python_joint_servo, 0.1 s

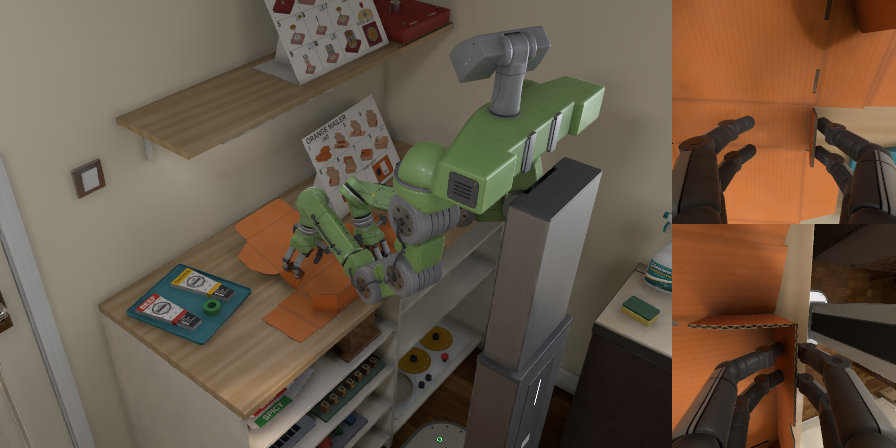R joints -17 -16 77 29 131 141 -38, 396 -74 47, -35 -1 -94, -94 -3 35, 0, tips 19 -6 145, 18 7 146, -18 6 146, -18 -7 146. L joints -15 7 27 76 137 120 66, 561 75 68, 21 -2 -98, -3 100 -3, 68, tips 19 43 147, 18 -41 146, -18 -41 146, -18 43 147. Torso joints 798. Base. Camera -558 1215 1357, 53 -61 -58, -76 -65 0
right.servo_j([-0.304, -0.288, 1.342, 0.509, 2.291, 2.453, -0.666])
right.gripper.move(0.000)
right.move_thumb(0.019, -0.006, 0.145)
right.move_index(0.018, 0.007, 0.146)
right.move_middle(-0.018, 0.006, 0.146)
right.move_ring(-0.018, -0.007, 0.146)
left.servo_j([-0.267, 0.115, 0.469, 1.325, 2.393, 2.097, 1.147])
left.gripper.move(0.068)
left.move_thumb(0.019, 0.043, 0.147)
left.move_index(0.018, -0.041, 0.146)
left.move_middle(-0.018, -0.041, 0.146)
left.move_ring(-0.018, 0.043, 0.147)
torso.move(0.798)
base.move(0.000, 0.000, 0.000)

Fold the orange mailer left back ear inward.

right.servo_j([-0.304, -0.280, 1.328, 0.503, 2.294, 2.447, -0.664])
right.move_thumb(0.018, 0.016, 0.132)
right.move_index(0.018, -0.029, 0.119)
right.move_middle(-0.018, -0.031, 0.118)
right.move_ring(-0.018, 0.025, 0.127)
left.servo_j([-0.249, 0.120, 0.456, 1.338, 2.490, 2.074, 1.153])
left.gripper.move(0.067)
left.move_thumb(0.019, 0.042, 0.147)
left.move_index(0.018, -0.041, 0.147)
left.move_ring(-0.018, 0.041, 0.147)
